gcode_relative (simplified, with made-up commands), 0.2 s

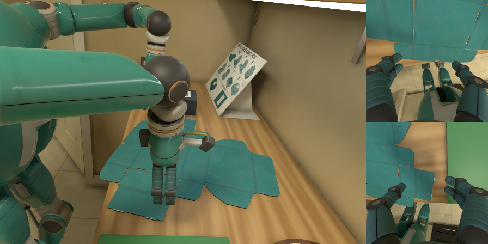R 511 -237 125, 8 24 -97, 0 -97 -24, 80, tips 0 -53 146, 12 43 145, -12 43 145. L 420 119 146, -4 -10 -99, -9 -99 10, 102, tips 0 61 146, 12 -58 147, -12 -58 147. Base. Camera 516 -632 466, 2 89 -46, 99 3 11

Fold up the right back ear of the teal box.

T1 G91 G1 X0.0 Y0.0 Z0.0 A0.0 B0.0 C0.0 S61.6
T1 M100 (thumb) 0.0 5.6 -1.0
T1 M100 (index) 0.0 -8.5 -10.0
T1 M100 (middle) 0.0 -8.5 -10.0
T2 G91 G1 X-4.7 Y30.6 Z-36.0 A-1.3 B0.6 C-1.3 S91.1
T2 M100 (thumb) 0.0 -1.4 0.1
T2 M100 (index) 0.0 1.7 0.0
T2 M100 (middle) 0.0 1.7 0.0
